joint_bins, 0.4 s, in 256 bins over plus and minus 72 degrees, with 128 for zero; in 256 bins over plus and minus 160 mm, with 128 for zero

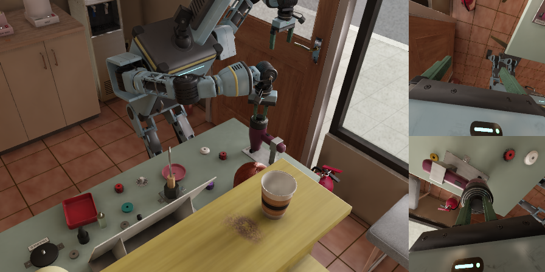R joints 132 -8 -88 59 100 -97 -64, 534 92 997, 0 0 -100, -75 -66 0, 26. L joints 48 129 6 112 134 -97 20, 328 425 1155, 0 0 -100, 0 -100 0, 110. Torso joints 363. Base. Camera 1335 -890 1900, -59 50 -63, 64 77 2

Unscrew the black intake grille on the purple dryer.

127 128 131 129 125 126 44 1 128 128 128 128 128 128 128 255 128 128 128 128
